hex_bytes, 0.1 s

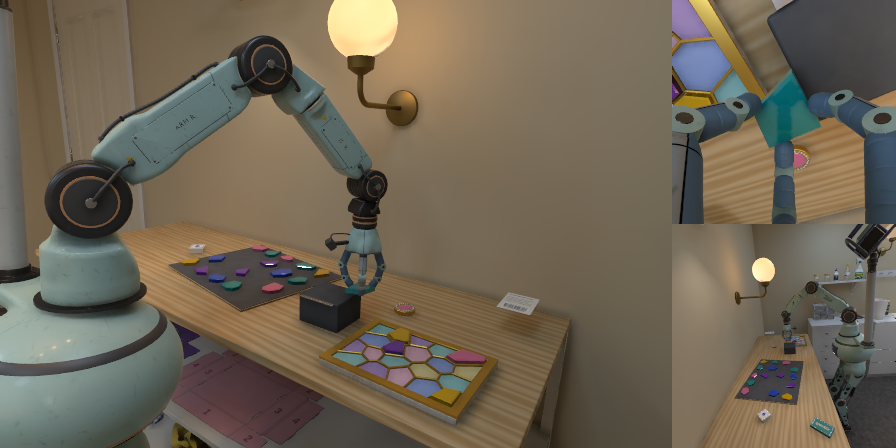R 72 383 972, -1 100 1, 5 -1 100, 44, tips 0 -29 147, 26 15 146, -27 16 146. Base. Camera 493, 1 23 97, 100 -2 0

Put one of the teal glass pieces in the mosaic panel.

71C75785F81680D83ECB1800800800800800800800800800800800800
